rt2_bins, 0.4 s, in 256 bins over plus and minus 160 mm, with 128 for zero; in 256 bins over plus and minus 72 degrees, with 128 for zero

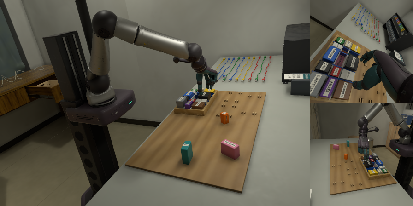R 522 208 881, -1 -1 -100, 17 99 -1, 69, tips 15 5 124, 23 89 125, 6 89 125, -10 40 66, -21 39 60. Base. Camera 861 -785 1300, -49 77 -40, 87 47 -17

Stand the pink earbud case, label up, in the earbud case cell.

0 170 50 130 128 128 73 72 128 128 128 128 128 128 128 128 128 128 128 128 128 128 128 128 128 128
